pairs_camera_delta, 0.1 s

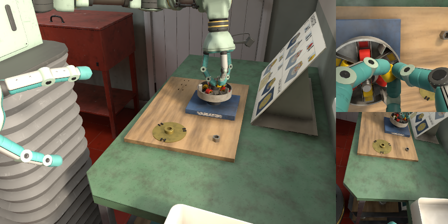R -177 -8 419, 49 -3 87, 78 45 -43, 142, tips 0 -82 147, 71 41 147, -71 41 147. L 159 -95 864, 8 96 28, 18 27 -95, 8, tips 0 9 144, 12 -5 146, -14 -5 145. Base. Camera 1323, -3 -85 -52

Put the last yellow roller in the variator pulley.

R: position x=+0 y=+0 z=+0 rotation rx=+0.0 ry=-0.1 rz=+0.1 | L: position x=+0 y=+3 z=+2 rotation rx=+0.0 ry=+0.0 rz=-0.1 grip=-8 thumb thumb_x=+0 thumb_y=-4 thumb_z=-2 index index_x=-14 index_y=+4 index_z=-7 middle middle_x=+14 middle_y=+4 middle_z=-6 | base forward=+0 left=+0 turn_left=+0.0
